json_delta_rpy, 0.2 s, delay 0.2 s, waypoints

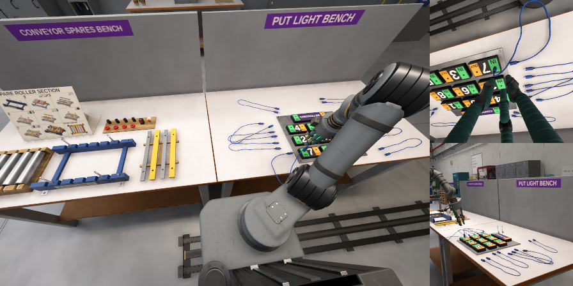R 401 -396 143, 21 -9 -97, -44 88 -18, 29. Base. Head -8 55. Camera 12 159 787, 57 -8 -82, -14 -99 0

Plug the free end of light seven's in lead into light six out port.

{"arm": {"position": {"x": 3.6, "y": 16.1, "z": -0.8}, "rotation": {"roll": -11.9, "pitch": 3.6, "yaw": 4.5}}, "base": {"forward": 0.0, "left": -0.2, "turn_left": 0.0}, "head": {"pan": -0.2, "tilt": 0.0}}
